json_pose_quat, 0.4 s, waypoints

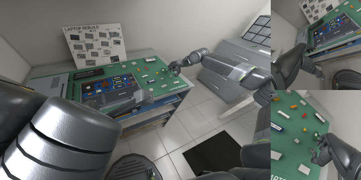R 611 -404 35, 0 0 -100, 98 19 1, 14, tips 17 27 107, 17 67 107, 6 43 74, -10 40 66, -21 39 60. L 259 61 171, 0 0 -100, -90 -43 0, 96, tips 15 12 123, 21 -106 124, 4 -106 125, -13 -107 122, -28 -104 102. Base. Head -11 41. Camera 135 -19 457, 65 -15 -75, -20 -98 2
{"right": {"position": [0.611, -0.404, 0.035], "rotation": [0.001, 0.638, 0.770, 0.003], "gripper": 0.014, "thumb": [0.017, 0.027, 0.107], "index": [0.017, 0.067, 0.107], "middle": [0.006, 0.043, 0.074], "ring": [-0.010, 0.040, 0.066], "little": [-0.021, 0.039, 0.060]}, "left": {"position": [0.259, 0.061, 0.171], "rotation": [0.001, 0.845, -0.534, 0.000], "gripper": 0.096, "thumb": [0.015, 0.012, 0.123], "index": [0.021, -0.106, 0.124], "middle": [0.004, -0.106, 0.125], "ring": [-0.013, -0.107, 0.122], "little": [-0.028, -0.104, 0.102]}, "base": [0.000, 0.000, 0.000], "head": [-0.199, 0.722]}

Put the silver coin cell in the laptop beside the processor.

{"right": {"position": [0.611, -0.402, 0.011], "rotation": [-0.003, 0.641, 0.768, 0.001], "thumb": [0.017, 0.027, 0.106], "index": [0.017, 0.068, 0.107]}, "left": {"rotation": [0.002, 0.845, -0.534, 0.000]}}
